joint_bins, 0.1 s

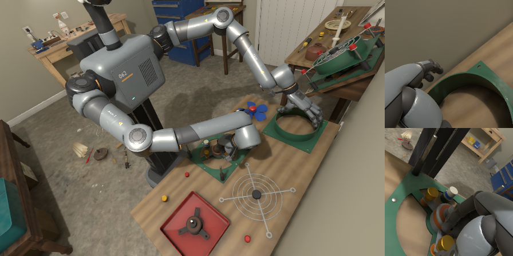R joints 66 19 -65 61 103 -96 -107, 523 5 51, 0 0 -100, -94 35 0, 30, tips 17 23 124, 26 70 125, 6 70 125, -13 40 67. L joints 84 59 -117 77 75 -17 48, 720 313 74, 0 0 -100, -99 14 0, 96, tips 17 37 106, 32 -130 107, 6 -131 107, -20 -131 104. Torso joints 657. Base. Camera 773 -376 731, -51 47 -72, 80 57 -20

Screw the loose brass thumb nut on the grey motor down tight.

127 130 129 130 128 131 133 31 128 132 128 128 124 128 128 123 128 128 128 128 128 128 128 128 128 128 128 255 128 128 128 128 128 128 128 128 128 128 128 128 128 128 128 128
